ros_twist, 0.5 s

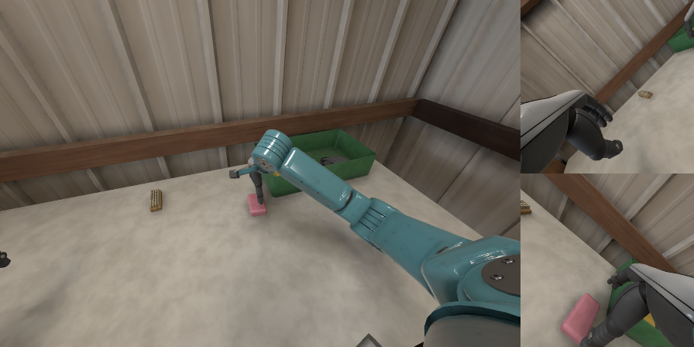R 571 -284 91, 2 -1 -100, 94 -35 2, 96, tips 15 -12 123, 21 106 124, 4 106 126. L 522 243 176, 38 -14 -91, -86 31 -41, 37, tips 15 -21 124, 21 -73 125, 4 -73 125. Base. Head -32 38. Camera 168 -46 508, 67 -42 -62, -53 -85 0

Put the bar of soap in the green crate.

right_twist: {linear: {x: -0.002, y: 0.002, z: -0.021}, angular: {x: 0.00, y: 0.00, z: 0.00}}
right_gripper: {position: 0.096}
right_thumb: {thumb_x: 0.000, thumb_y: 0.000, thumb_z: 0.000}
right_index: {index_x: 0.000, index_y: 0.000, index_z: 0.000}
right_middle: {middle_x: 0.000, middle_y: 0.000, middle_z: 0.000}
left_twist: {linear: {x: 0.000, y: 0.000, z: 0.000}, angular: {x: 0.00, y: 0.00, z: 0.00}}
left_gripper: {position: 0.038}
left_thumb: {thumb_x: 0.000, thumb_y: 0.000, thumb_z: 0.000}
left_index: {index_x: 0.000, index_y: 0.000, index_z: 0.000}
left_middle: {middle_x: 0.000, middle_y: 0.000, middle_z: 0.000}
cmd_vel: {linear: {x: 0.000, y: 0.000}, angular: {z: 0.000}}
head: {pan: 0.00, tilt: 0.00}
